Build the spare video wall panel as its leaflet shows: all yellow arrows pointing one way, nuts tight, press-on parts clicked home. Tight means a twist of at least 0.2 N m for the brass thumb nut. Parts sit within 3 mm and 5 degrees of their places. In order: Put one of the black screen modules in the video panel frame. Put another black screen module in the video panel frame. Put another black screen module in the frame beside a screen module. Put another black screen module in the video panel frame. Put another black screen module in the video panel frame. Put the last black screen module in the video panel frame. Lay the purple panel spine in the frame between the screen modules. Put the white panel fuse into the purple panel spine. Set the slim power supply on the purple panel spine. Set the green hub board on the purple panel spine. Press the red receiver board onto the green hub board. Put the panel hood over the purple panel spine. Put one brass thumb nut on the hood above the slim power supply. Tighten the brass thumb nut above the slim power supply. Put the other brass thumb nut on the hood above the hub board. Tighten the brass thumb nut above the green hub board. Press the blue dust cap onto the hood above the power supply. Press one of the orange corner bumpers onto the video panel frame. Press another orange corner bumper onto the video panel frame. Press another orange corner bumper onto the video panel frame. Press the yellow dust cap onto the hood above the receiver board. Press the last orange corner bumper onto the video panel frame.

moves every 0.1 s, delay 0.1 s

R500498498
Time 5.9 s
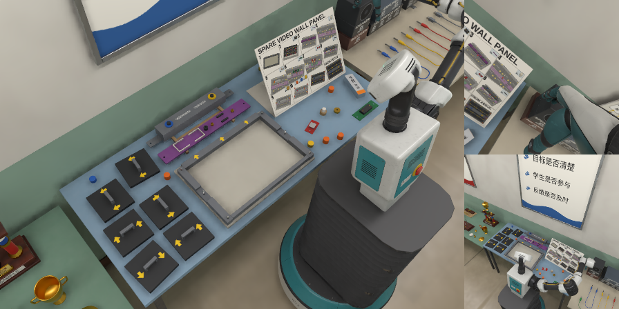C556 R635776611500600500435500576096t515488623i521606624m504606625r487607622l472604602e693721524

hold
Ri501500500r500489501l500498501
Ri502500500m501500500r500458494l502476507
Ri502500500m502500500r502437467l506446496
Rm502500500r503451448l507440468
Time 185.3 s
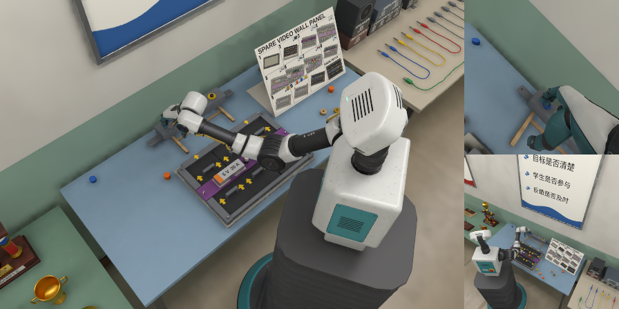C556 R444817495501600498421502562072t515504624i524591625m506591625r490540566l479539559e532782444

R518497546501508501500
R520496546501509501500
R520496545501508500500
R517495541501507500500
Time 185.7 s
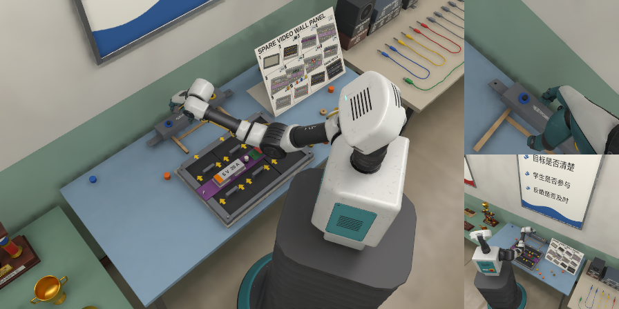C556 R451817515500600499429501570072t515504624i524591625m506591625r490540566l479539559e535779455

R513496532501506500500
R509497522501504500500
R505498511501502500500
hold
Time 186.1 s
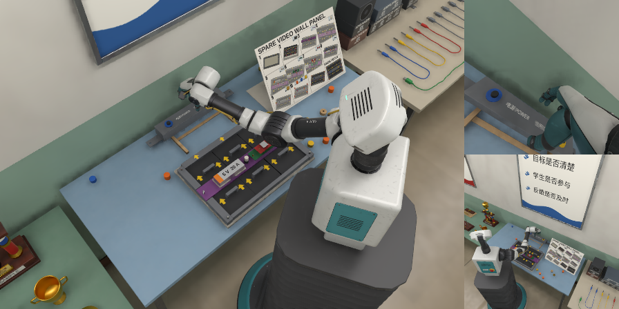C556 R456816528500600500434500575072t515504624i524591625m506591625r490540566l479539559e536776461

hold
hold
R501498499
R501499499
R499507497
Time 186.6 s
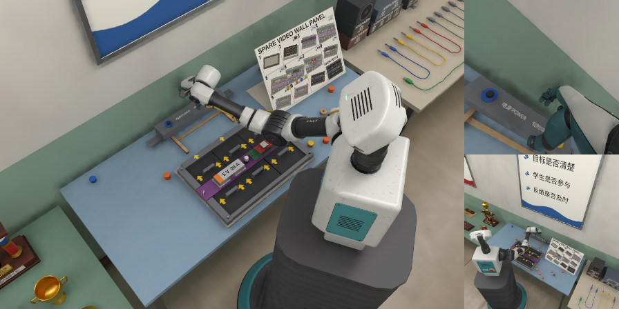C556 R456816528500600500434500576072t515504624i524591625m506591625r490540566l479539559e536776461

R498516494
R497521494
R498522495501500501500
R499520497
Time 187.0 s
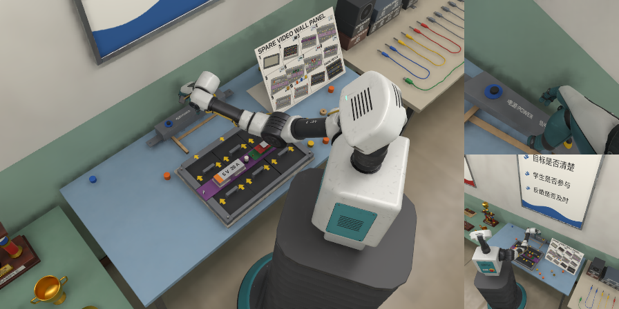C556 R455825527500600500434500576072t515504624i524591625m506591625r490540566l479539559e535777459

R501516498
R501508499
hold
hold
